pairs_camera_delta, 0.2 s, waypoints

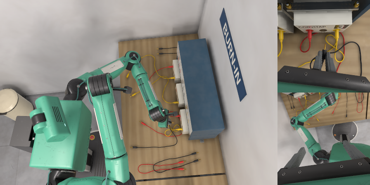R -121 2 1053, 6 13 99, 8 99 -14, 110. L 193 189 1582, 44 33 84, -11 94 -31, 11. Base. Camera 1611, -8 -38 -92

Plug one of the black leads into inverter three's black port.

R: position x=+0 y=+0 z=+0 | L: position x=+21 y=+5 z=+19 rotation rx=-4.5 ry=-0.9 rz=-9.0 grip=-11 | base forward=+0 left=+0 turn_left=+0.0
